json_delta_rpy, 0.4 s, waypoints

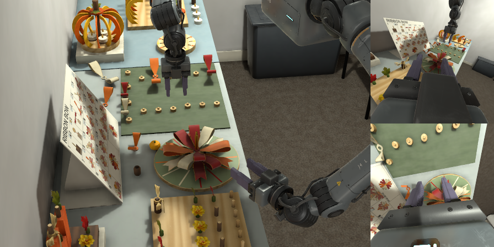R 334 -222 161, 0 0 -100, -97 25 0, 46. L 317 284 221, 33 -95 -1, -95 -33 -1, 49. Base. Camera 838 1339 1255, -26 -76 -60, -94 34 -2

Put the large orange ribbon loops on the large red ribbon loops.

{"right": {"position": {"x": -6.1, "y": -140.1, "z": -0.1}, "rotation": {"roll": -0.1, "pitch": 0.0, "yaw": 0.0}}, "left": {"position": {"x": 0.0, "y": -0.2, "z": 0.2}, "rotation": {"roll": -0.1, "pitch": 0.0, "yaw": -0.1}}, "base": {"forward": 0.0, "left": -0.1, "turn_left": 0.0}}
